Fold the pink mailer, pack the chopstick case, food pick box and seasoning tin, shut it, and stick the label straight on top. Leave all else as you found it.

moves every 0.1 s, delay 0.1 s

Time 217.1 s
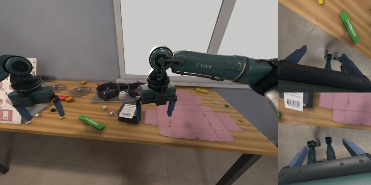C530 R515574322500600500598500521110e588529310 L403580331500600501598499520110e377537260 E488530

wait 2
L501501502501501500500
L503503505503502499500
L506504508504503499500
L508505511506503499500
L510507515508505498500
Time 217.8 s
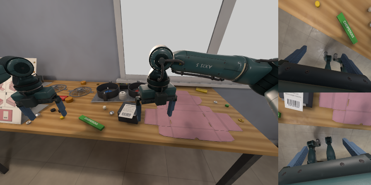C530 R515574322500600500598500521110e588529310 L405581333501600505599498516110e377538261 E488530

L513508518510506497500
L516508520511507497500
L519507522513509497500e501505503
L522506524515510497500e501503502
L525506526516511496500
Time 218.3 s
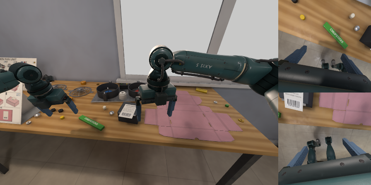C530 R515574322500600500598500521110e588529310 L414585343509597525600491502110e377541262 E488530

L529504526518512495500
L532501526520513495500
L535498526521514495500e500509501
L536494526523515495500e501508502
L534488526527516497500e500509501
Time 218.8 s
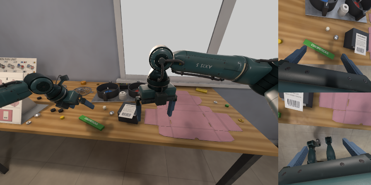C530 R515574322500600500598500521110e588530310 L430586357526581552596486474110e378546264 E488530

L529480526531518502500e500509501
L523468528536519508500e500504501
L517460528541521515500e500502501
L514451525547522523500e500500501
L513446518551522530500
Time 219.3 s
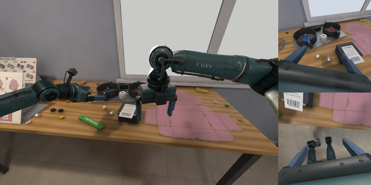C530 R515574322500600500598500521110e588529310 L443570371542543580579527445110e378548265 E488530

L517446507552522534500
L522450496553522536500
L527457485553523537500
L531467474553524538500
L534478464553524538500
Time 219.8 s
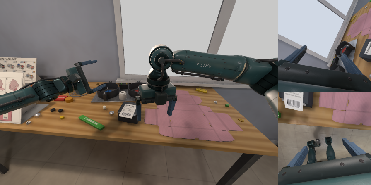C530 R515574322500600500598500521110e588529310 L455545370566495575517598491110e378547265 E488530

L534491457553525538500e502496503
L531501454553527538500e502491502
L526509453553528538500e504489505
L519518454552530537500e505486505
L509524458550531535500e506485506
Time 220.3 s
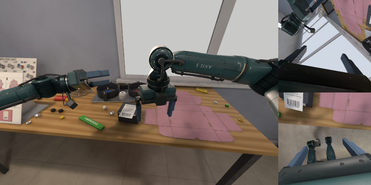C530 R515574322500600500598500521110e588530310 L471544346596501528476553581110e379544266 E488530

L499530463547533534500e507484506
L489532469543534533500e508482506
L479532475538534531500e508483506
L471530480532533529500e507483504
L464526484526533528500
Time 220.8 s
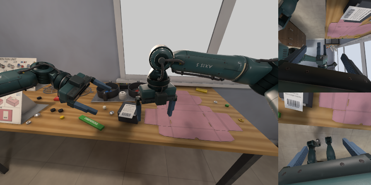C530 R515574322500600500598500521110e588529310 L466560329585551490527473592110e383535268 E488530

L460521488521531527500
L457515492516529525500
L457510494512527523500
L459504495509524520500
L462500497506521518500
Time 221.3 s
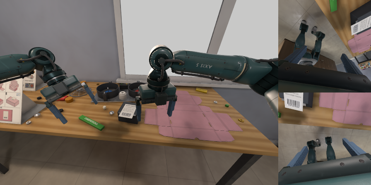C530 R515574322500600500598500521110e588529310 L444569324543587477581473552110e386528270 E488530

L465497497503518516500
L470495498502515514500
L475495498501512512500
L481495498500509510500
L486495499500506507500
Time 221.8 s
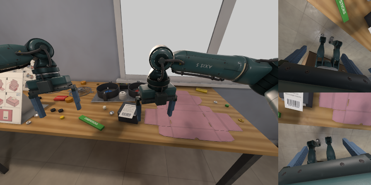C530 R515574322500600500598500521110e588529310 L427568323512596474597495525110e388524270 E488530

L491497500500504504500
hold
L499500500
hold
hold
R489498493500508500460 L519501509500500500480
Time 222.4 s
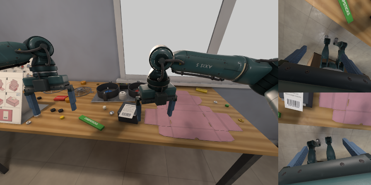C530 R515574322500600500598500521110e588529310 L424567323506596473598500520110e388522270 E488530

R478496486500516500460 L537503519
R472496483500520500460 L546505524e535498529
R472496483500520500460 L545505524e537498527
R473495482500520500500 L544504523
R473495483500520500500 L544504523500500500500
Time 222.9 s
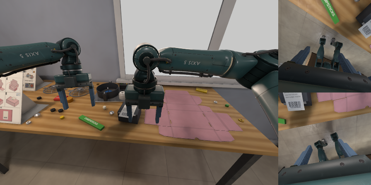C530 R503572315500600500600500491078e578525313 L444568333506596473598500520090e402522281 E488530

R473496483500519500500 L544505523
R473495483500519500500 L542505521
R473495483500520501500e473485498 L526503513
R473495483500520501500 L509501505
R472495482500519500500 L499500501501499500500
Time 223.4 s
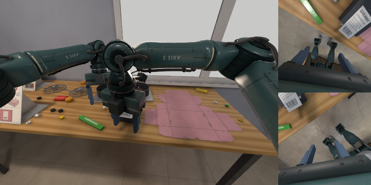C530 R488569306500600500590500456060e563518313 L462570342505596472598500520090e423525291 E488530

R474496484500518500500 L499500500
R484498490500512500500
hold
hold
hold
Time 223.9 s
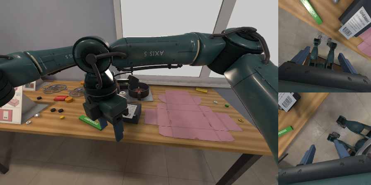C530 R480568300501600500578499438060e553514312 L462570342506596473598500520090e423525291 E488530

hold
R500505500e501504500 L500505500e501503500
R500513500e501512500 L500513500e502511500
R500521501e501520500 L500521500e501520500
R500525501e500524501 L500525500e500524500
